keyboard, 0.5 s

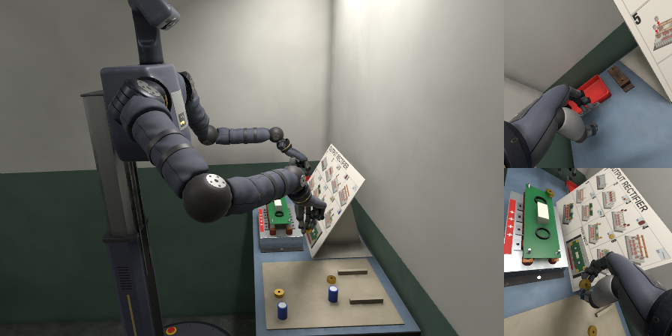R 149 512 921, 1 100 0, 63 0 78, 17, tips 16 30 124, 24 62 125, 7 64 125, -10 41 57, -22 41 51. L 199 546 1483, 0 100 1, -100 0 -1, 29, tips 14 -25 124, 24 -69 125, 6 -69 125, -10 -40 66, -22 -39 60. Base. Camera 1475, -1 32 95, 100 4 0

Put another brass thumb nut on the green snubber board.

R> a54 r21 w132 x15 thumb -1 -4 1 index 0 2 1 middle -1 2 1 ring 0 2 -1 little -1 2 0
